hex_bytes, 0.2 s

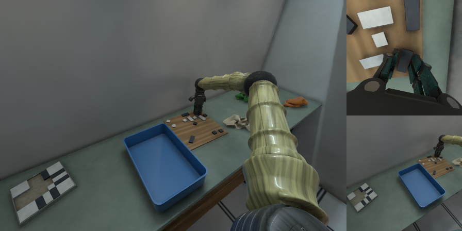R 191 678 963, -1 100 0, -9 0 100, 36. Base. Camera 707, 0 60 80, 100 0 0

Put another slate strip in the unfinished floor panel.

802801806800800800D0E800800800
